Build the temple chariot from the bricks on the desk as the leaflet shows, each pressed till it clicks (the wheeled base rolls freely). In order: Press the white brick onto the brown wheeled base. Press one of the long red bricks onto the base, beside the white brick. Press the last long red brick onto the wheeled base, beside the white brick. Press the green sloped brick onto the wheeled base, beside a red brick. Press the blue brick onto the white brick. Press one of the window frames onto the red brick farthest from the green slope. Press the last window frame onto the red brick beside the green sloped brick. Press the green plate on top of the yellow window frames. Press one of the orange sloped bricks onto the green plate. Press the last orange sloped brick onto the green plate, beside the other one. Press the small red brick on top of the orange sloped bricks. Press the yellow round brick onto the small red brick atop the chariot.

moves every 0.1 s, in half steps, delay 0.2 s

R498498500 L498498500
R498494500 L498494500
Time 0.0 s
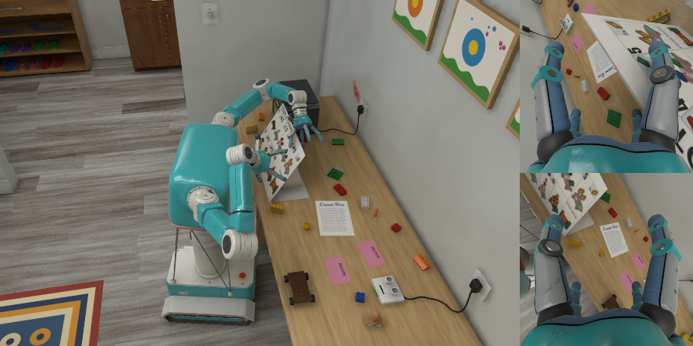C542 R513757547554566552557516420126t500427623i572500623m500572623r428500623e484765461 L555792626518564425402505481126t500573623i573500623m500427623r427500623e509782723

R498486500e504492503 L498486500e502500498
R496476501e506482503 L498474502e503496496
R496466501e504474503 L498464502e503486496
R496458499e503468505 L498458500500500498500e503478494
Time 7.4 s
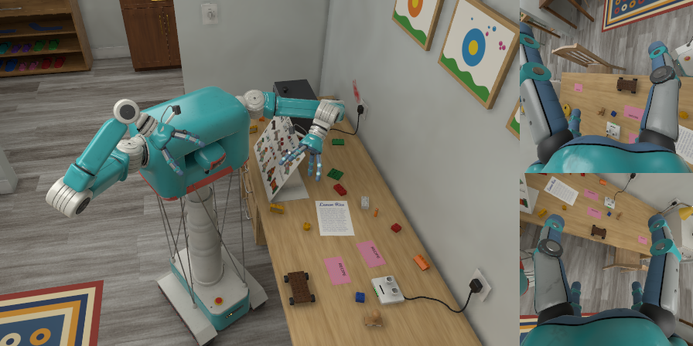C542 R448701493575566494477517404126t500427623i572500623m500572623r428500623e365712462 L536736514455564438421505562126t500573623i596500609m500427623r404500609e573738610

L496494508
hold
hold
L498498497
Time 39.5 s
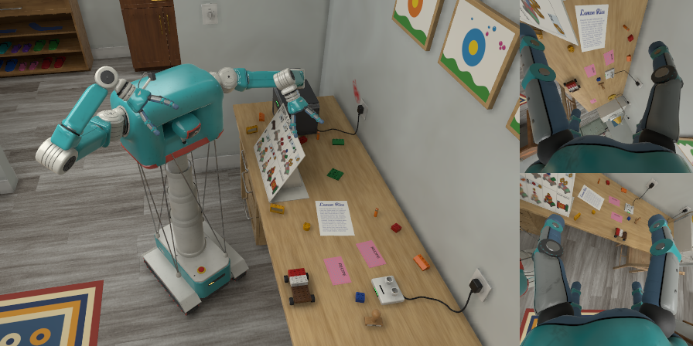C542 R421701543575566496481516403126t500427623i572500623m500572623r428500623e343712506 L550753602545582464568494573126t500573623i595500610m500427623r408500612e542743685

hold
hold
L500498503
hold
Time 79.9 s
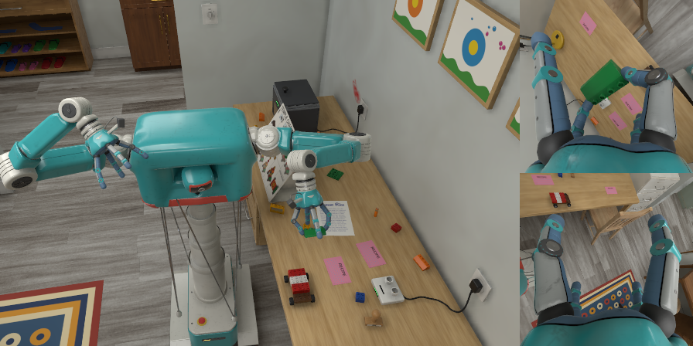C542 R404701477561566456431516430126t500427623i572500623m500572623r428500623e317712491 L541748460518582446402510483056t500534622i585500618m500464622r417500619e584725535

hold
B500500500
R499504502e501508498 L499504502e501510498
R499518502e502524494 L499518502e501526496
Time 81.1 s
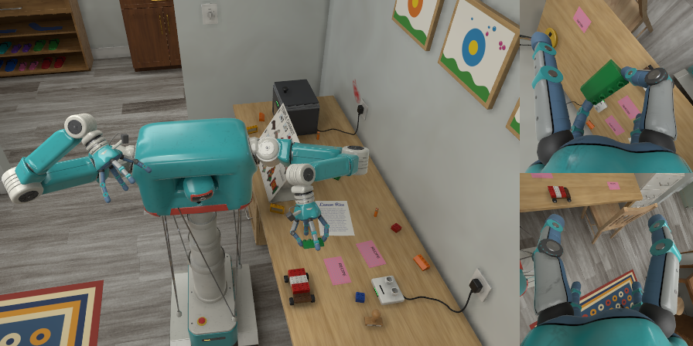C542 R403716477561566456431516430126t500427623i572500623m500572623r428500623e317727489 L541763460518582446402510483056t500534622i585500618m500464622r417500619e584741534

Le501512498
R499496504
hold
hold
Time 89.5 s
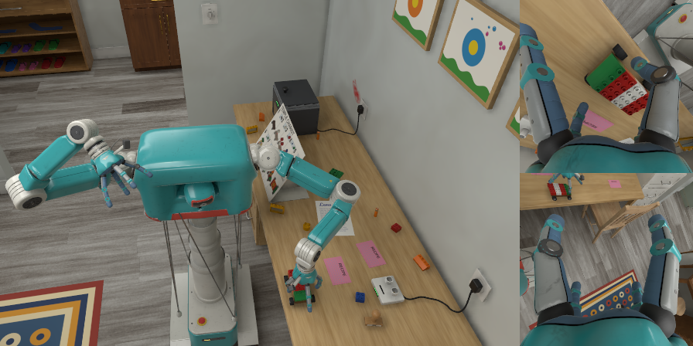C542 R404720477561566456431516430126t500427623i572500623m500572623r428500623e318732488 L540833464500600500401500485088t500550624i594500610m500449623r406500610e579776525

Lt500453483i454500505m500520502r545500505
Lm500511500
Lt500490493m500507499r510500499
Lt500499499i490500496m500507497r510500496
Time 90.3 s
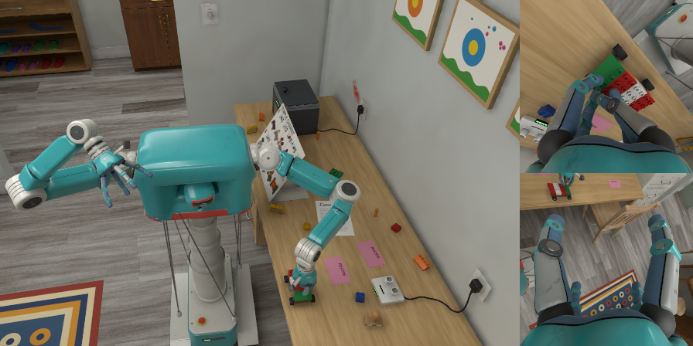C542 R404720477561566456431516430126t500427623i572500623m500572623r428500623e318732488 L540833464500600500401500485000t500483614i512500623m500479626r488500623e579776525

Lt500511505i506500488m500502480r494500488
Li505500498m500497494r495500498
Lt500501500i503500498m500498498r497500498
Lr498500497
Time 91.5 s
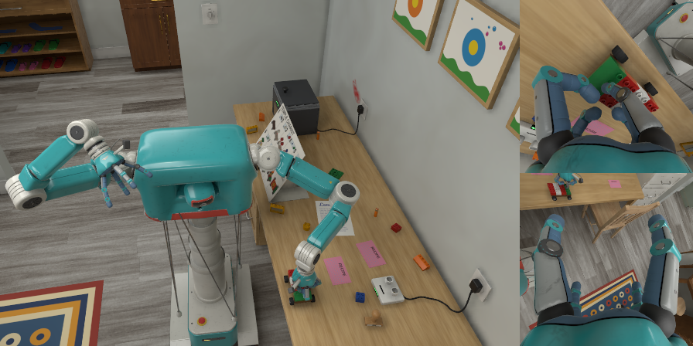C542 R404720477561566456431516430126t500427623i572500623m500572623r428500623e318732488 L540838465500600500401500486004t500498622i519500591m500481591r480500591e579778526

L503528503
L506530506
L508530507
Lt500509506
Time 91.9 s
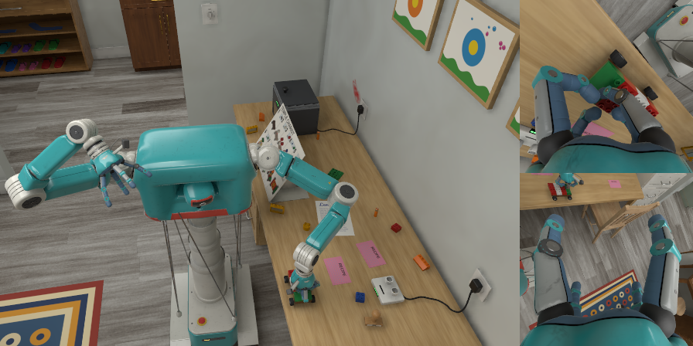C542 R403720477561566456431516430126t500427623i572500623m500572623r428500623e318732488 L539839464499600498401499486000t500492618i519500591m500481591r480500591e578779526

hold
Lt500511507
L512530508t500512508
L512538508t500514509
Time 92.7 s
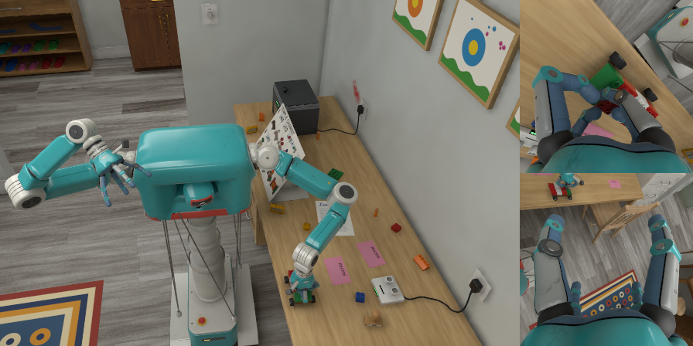C542 R403720478561566455431516430126t500427623i572500623m500572623r428500623e318732488 L538840464499600497401499486000t500490616i519500591m500481591r480500591e578779525

Lt500521512
Lt500523513
L512542513t500524513
L512532513t500525514
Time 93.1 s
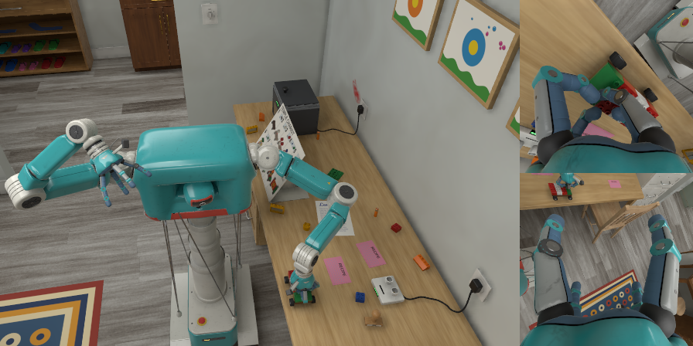C542 R403720478561566455431516430126t500427623i572500623m500572623r428500623e318732488 L538840463499600497401499486000t500491616i519500591m500481591r480500591e578780525

L511522512t500526513
L509512510t500527513
L507502509t500528512
L502486507t500528511
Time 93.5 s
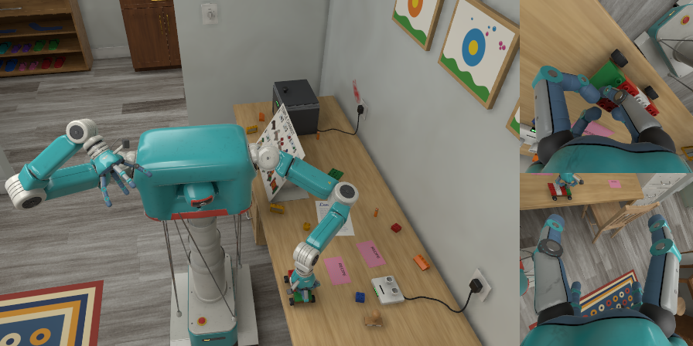C542 R403720477561566456431516430126t500427623i572500623m500572623r428500623e318732488 L539839464500600499401500486000t500495620i519500591m500481591r480500591e578779525

L497474503t500527508
L496478501t500521505
L499488502t500503501
Lt500486496
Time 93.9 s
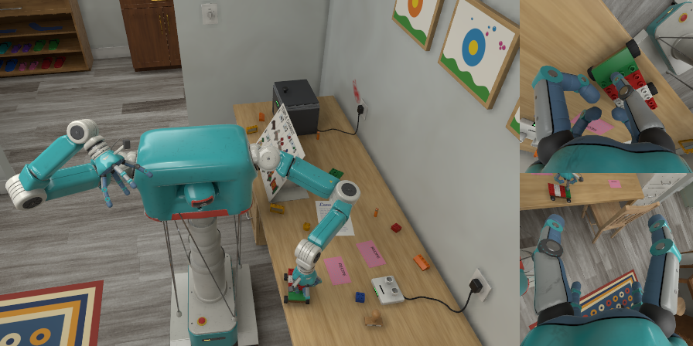C542 R404720477561566456431516430126t500427623i572500623m500572623r428500623e318732488 L540835465500600500401500486023t500518631i519500591m500481591r480500591e579777526

Lt500481494
Lt500481492r500500501
Lt500499499i505500511m500497510r495500511
Lt500528505i528500528m500483526r472500528
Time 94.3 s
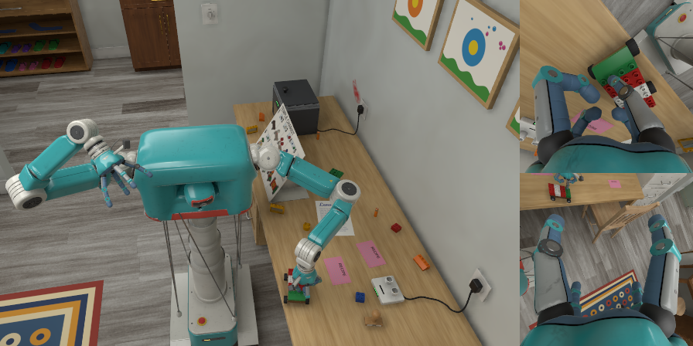C542 R404720477561566456431516430126t500427623i572500623m500572623r428500623e318732488 L540834465500600500401500486015t500509628i519500591m500481591r480500591e579776526

Lt500550503i555500527m500460531r445500527
Lt500554497i561500510m500453521r436500509
Lt500540492i548500492m500466507r453500493
Li526500488m500481499r479500490
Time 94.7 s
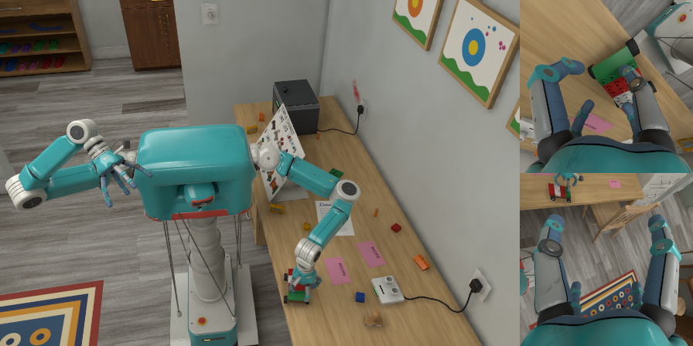C542 R404720477561566456431516430126t500427623i572500623m500572623r428500623e318732488 L540834465500600500401500486073t500542631i557500622m500455622r442500623e579776526

Li513500492r492500494
Li507500495r495500496
L500494500498500499500t500496500m500504500r493500494
L503480497489502496500t500488500m500512500
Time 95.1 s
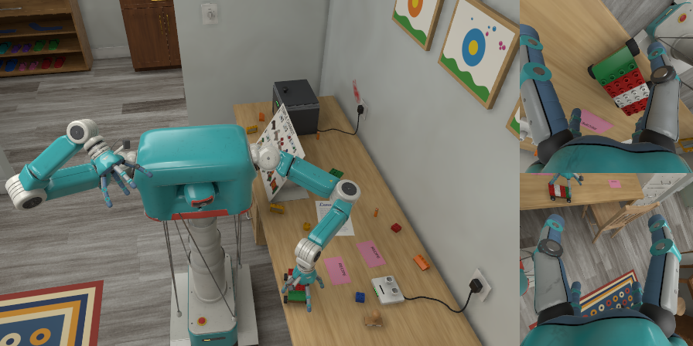C542 R404720477561566456431516430126t500427623i572500623m500572623r428500623e318732488 L540834465500600500401500486126t500572623i594500610m500428623r410500614e579776526

L511464493475504491500t500488500
L532458501460506482500t500490499m500510499r497500497
L558460510451508472500t500494499m500510499
L580470514450512467500t500495500m500511500
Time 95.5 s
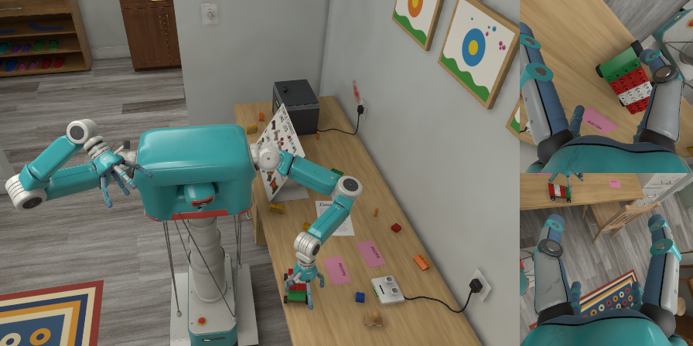C542 R403720477561566456431516430126t500427623i572500623m500572623r428500623e318732488 L542829463505599487401503487108t500560624i596500608m500439624r407500611e581773528

L595484514457514466500t500495500m500512500
L605498514475514468500t500494500m500512500
L610510512498514476500t500493500m500512500
L613524510522514491500t500492500m500512500
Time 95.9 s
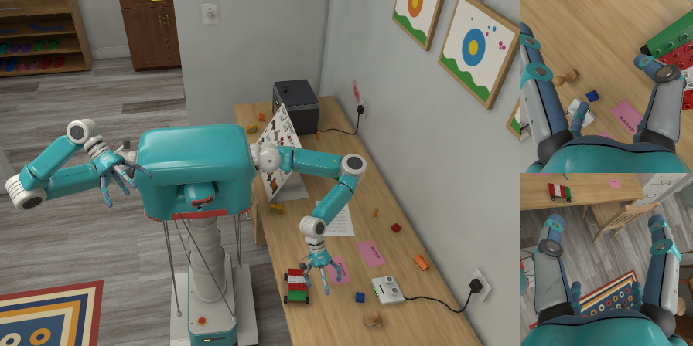C542 R404720477561566456431516430126t500427623i572500623m500572623r428500623e318732488 L561824466525585454403524492088t500553623i596500608m500452623r407500611e588762546

L610532507538514507500t500492500m500511500
L596538504546512520500t500493500m500505500
L573544503545512529500t500489500m500504500
L545548503532510524500t500497500m500506499
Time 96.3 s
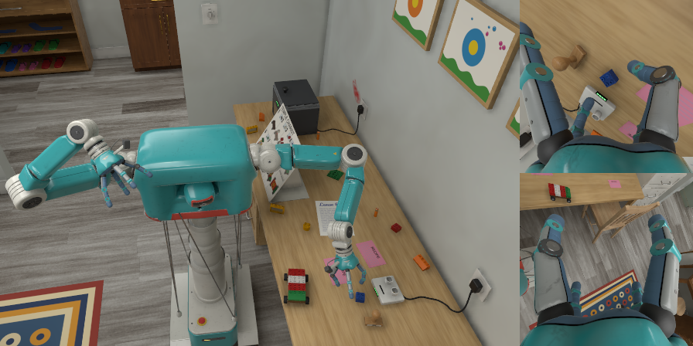C542 R403720477561566456431516430126t500427623i572500623m500572623r428500623e318732488 L583829468525590464404529506067t500545623i596500608m500464623r407500611e588754552

L527548503519506513500t500486497i498500502m500524492r499500499
L512530502511502506500t500495500i499500500m500501500r497500497
Lt500498500m500498501
Lt500501501i502500498m500489503r497500497
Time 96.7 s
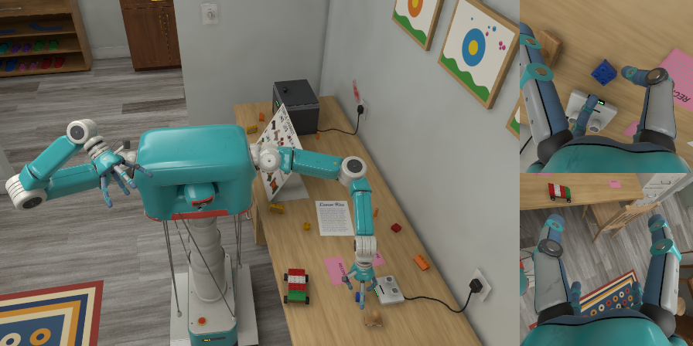C542 R404720477561566456431516430126t500427623i572500623m500572623r428500623e318732488 L595841469507599488402509517040t500532622i596500609m500479620r408500612e587763545

Li502500498
L502498501i502500498r495500495
L501502496499502497500i502500498r494500495
L501506492i502500498
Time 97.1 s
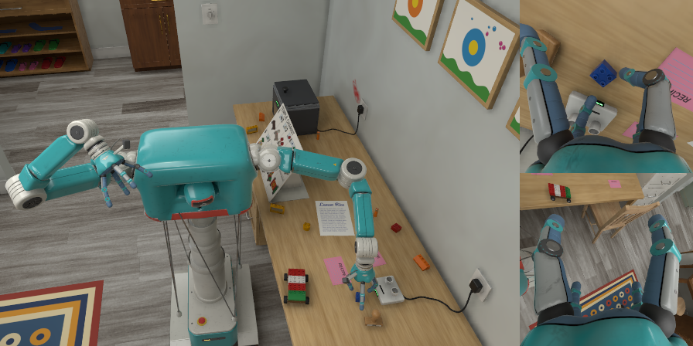C542 R404720477561566456431516430126t500427623i572500623m500572623r428500623e318732488 L595841469506599489402508517049t500532623i593500611m500470623r408500612e587764543

L502514494i502500498r497500497
L501522496
L501524498i504500496r499500499
L500520500r497500497
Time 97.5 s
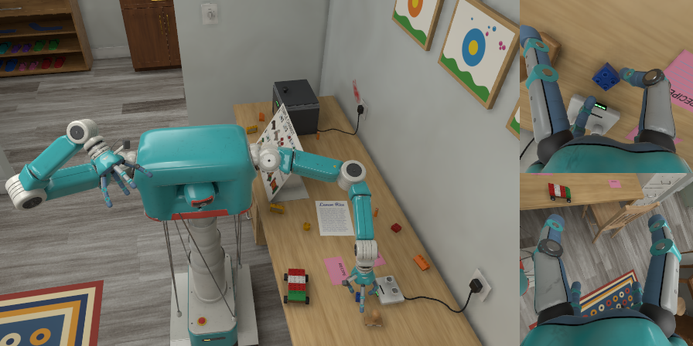C542 R404720477561566456431516430126t500427623i572500623m500572623r428500623e318732488 L595844468507599488402509518049t500531623i592500612m500469623r405500609e586766542

L499514502r497500497
L499506502
Lr498500498
L500498500r498500498
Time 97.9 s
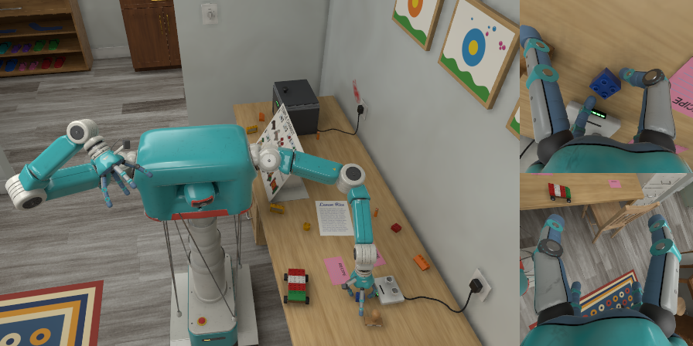C542 R404720477561566456431516430126t500427623i572500623m500572623r428500623e318732488 L595848467507599488402509518049t500531623i592500612m500469623r405500610e586769541

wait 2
Lt500496500m500504500
Lt500489500m500512500
Lt500489500m500512500
Lt500488500m500512500
Lt500496498i504500497m500507497r498500498
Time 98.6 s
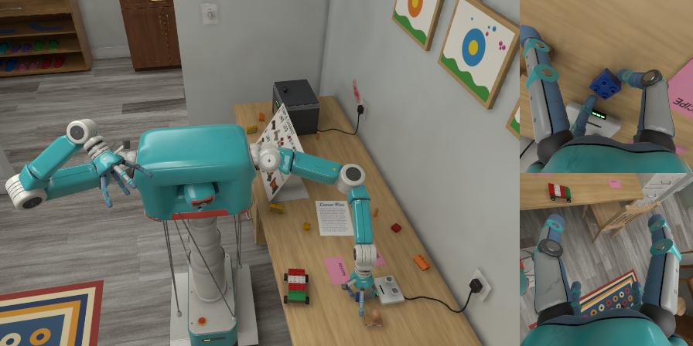C542 R404720477561566456431516430126t500427623i572500623m500572623r428500623e318732488 L595848467507599488402509518045t500529623i592500612m500470623r406500611e586769541

Lt500484491i502500498m500525486r500500499
Lt500473481i499500501m500539469r502500502
Lt500468476i495500504m500541463r504500503
Lt500469477i495500504r505500503
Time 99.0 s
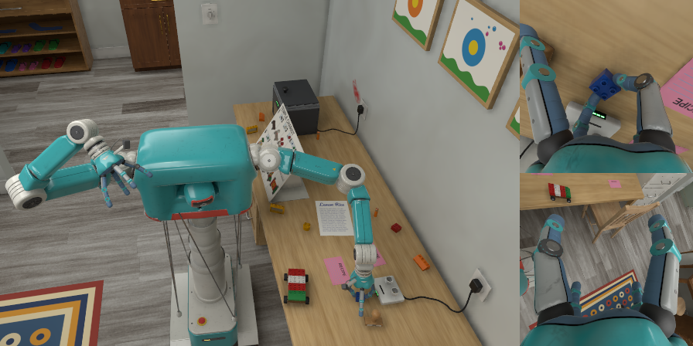C542 R404720477561566456431516430126t500427623i572500623m500572623r428500623e318732488 L595848467507599488402509518028t500521623i594500611m500479623r406500611e586769541

Li495500504m500541464r505500503
Li495500504r506500504
Li495500503r506500503
Li497500502r506500503
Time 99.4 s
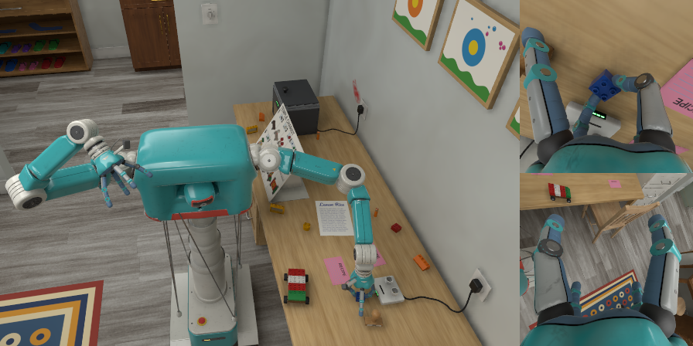C542 R404720477561566456431516430126t500427623i572500623m500572623r428500623e318732488 L595848467507599488402509518024t500519622i589500614m500481622r413500616e586769541

L497490501498500499500i498500501r506500503
L490456505491498495500i497500502r505500503
L480422508483496488500
L461418514472492477500
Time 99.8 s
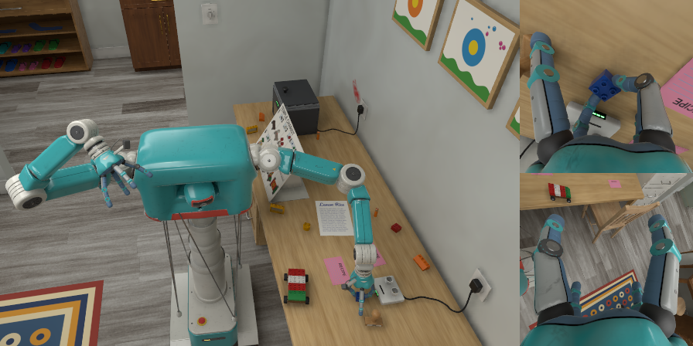C542 R404720477561566456431516430126t500427623i572500623m500572623r428500623e318732488 L595848467507599488402509518024t500519622i585500618m500481622r420500619e586769541

L441432517459490471500
L418444522454488473500
L398452523454488481500
L388458522465486496500
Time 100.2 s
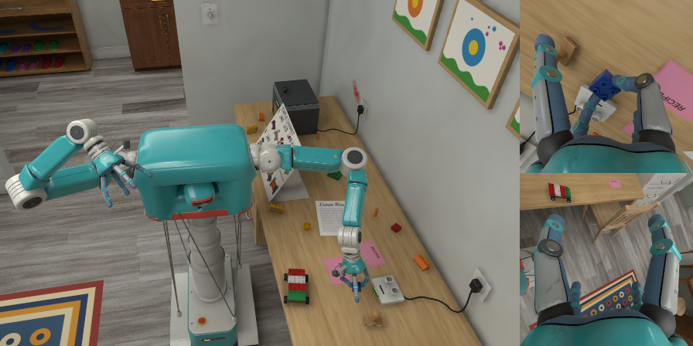C542 R404720477561566456431516430126t500427623i572500623m500572623r428500623e318732488 L589834469521594472404525511024t500519622i582500619m500481622r423500622e588755552

L384466522481486510500
L386482521505486523500
L393496519527484533500
L408508514543486534500
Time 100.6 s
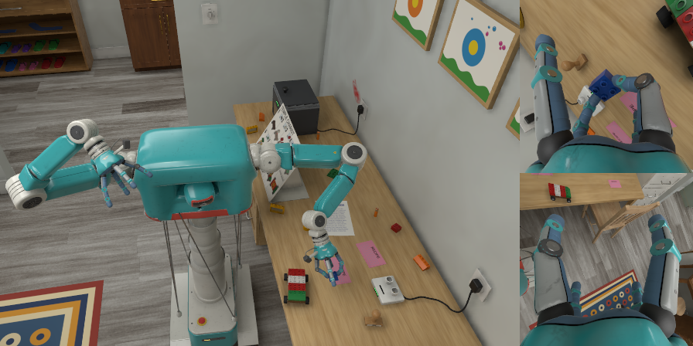C542 R404720477561566456431516430126t500427623i572500623m500572623r428500623e318732488 L567824473533580450406535493024t500519622i582500619m500481622r424500622e588755554

L426518512550490533500
L448532509540492525500
L466542505526494516500
L484530503512498508500
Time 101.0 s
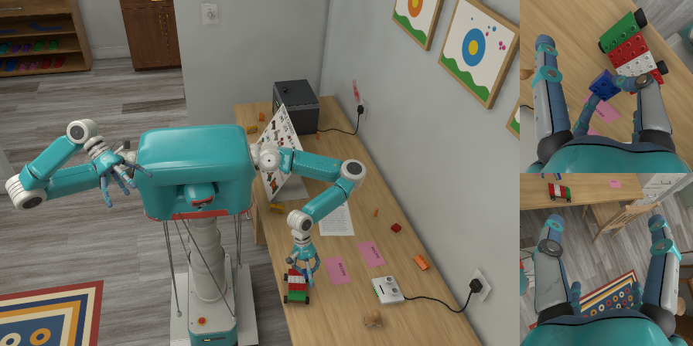C542 R404720477561566456431516430126t500427623i572500623m500572623r428500623e318732488 L543825477515596477402512487024t500519622i582500619m500481622r424500622e586766540

L495510502
L499498502500500500500
hold
Li505500496r495500497
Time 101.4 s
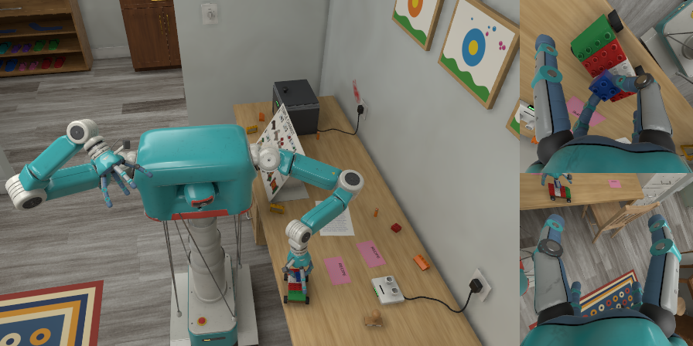C542 R404720477561566456431516430126t500427623i572500623m500572623r428500623e318732488 L538832478508599490401506486024t500519622i582500619m500481622r424500622e584772536

Li510500493r485500490
Li512500491r483500489
Li512500490r483500487
hold
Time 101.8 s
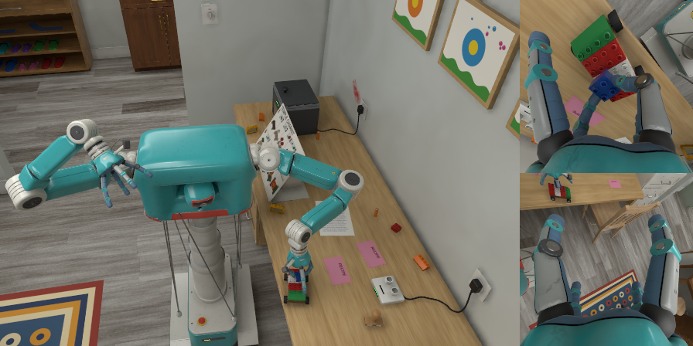C542 R404720477561566456431516430126t500427623i572500623m500572623r428500623e318732488 L538832478508599490401507486024t500519622i588500615m500481622r415500617e584772536

Li505500495
Lr498500498
hold
hold
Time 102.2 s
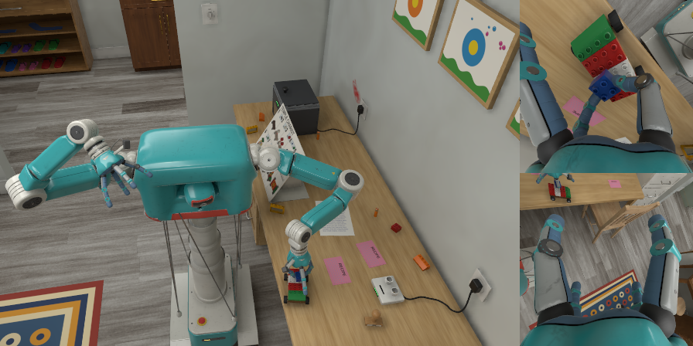C542 R404720477561566456431516430126t500427623i572500623m500572623r428500623e318732488 L538832478508599490401507486024t500519622i597500607m500481622r403500607e584772536

hold
L496498505500512500500
L493498508502526501500
L491498507501528503500
L492498506499522502500
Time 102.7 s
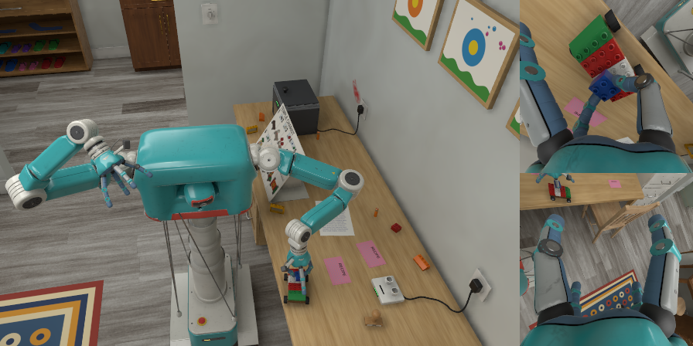C542 R404720477561566456431516430126t500427623i572500623m500572623r428500623e318732488 L537832479507599489401507492024t500519622i597500607m500481622r403500607e584772536

L496498505500512500500
hold
hold
L499506502
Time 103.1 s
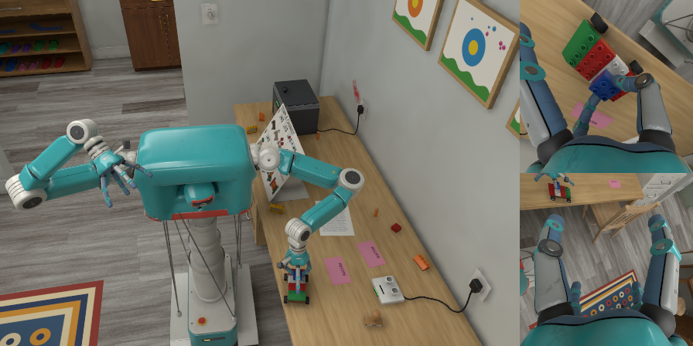C542 R404720477561566456431516430126t500427623i572500623m500572623r428500623e318732488 L536832480505599489400506506024t500519622i597500607m500481622r403500607e584771537

L499514502
L497514501
L497508501
L499504502
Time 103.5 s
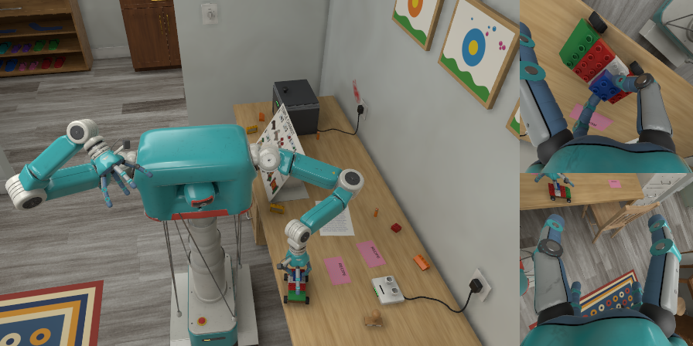C542 R404720477561566456431516430126t500427623i572500623m500572623r428500623e318732488 L536834480505599489400506506024t500519622i597500607m500481622r403500607e584772537

L502504501
hold
hold
hold
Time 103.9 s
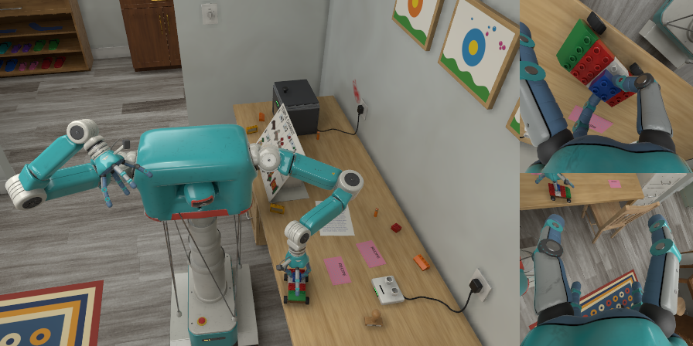C542 R403720477561566456431516430126t500427623i572500623m500572623r428500623e318732488 L536835480505599489400506506024t500519622i597500607m500481622r403500607e584773537

L501496503
L501492503
L502494501
hold
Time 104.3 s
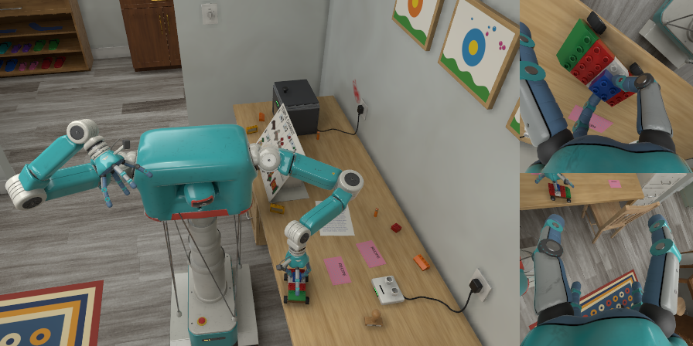C542 R404720477561566456431516430126t500427623i572500623m500572623r428500623e318732488 L536835480505599489400506506024t500519621i597500607m500481622r403500607e584773537

L500500500
L500504500
hold
hold
L501506503
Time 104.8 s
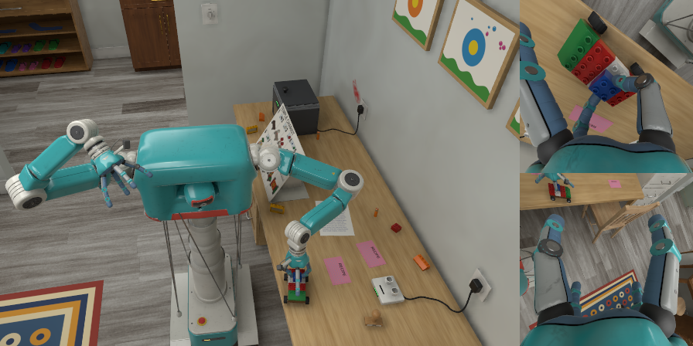C542 R404720477561566456431516430126t500427623i572500623m500572623r428500623e318732488 L536835480505599489400506506024t500519621i597500607m500481622r403500607e584773537

L500512500
L501516503
L501518503
L501518503
